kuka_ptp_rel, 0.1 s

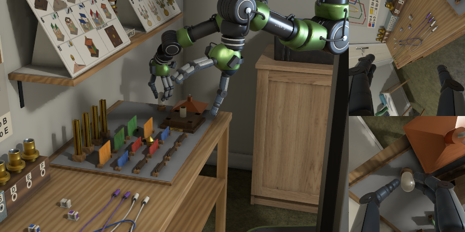R joints 10 15 52 -33 -40 -124, 549 -337 71, -3 4 -100, -70 71 5, 28, tips 0 -23 145, 12 22 146, -12 22 146. L joints 29 -7 121 1 -109 -5, 461 419 343, 65 29 -71, -65 -29 -71, 126, tips 0 75 145, 12 -74 147, -12 -74 147. Torso joints 819. Base. Camera 553 1686 790, -3 -93 -37, -100 3 0

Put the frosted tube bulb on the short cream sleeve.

R: PTP_REL {A1 0.00, A2 -0.03, A3 0.05, A4 0.01, A5 -0.02, A6 -0.01}
R: GRIP(20.2)
R: SET_thumb({thumb_x 0.0, thumb_y 1.2, thumb_z 0.0})
R: SET_index({index_x 0.0, index_y -0.9, index_z 0.0})
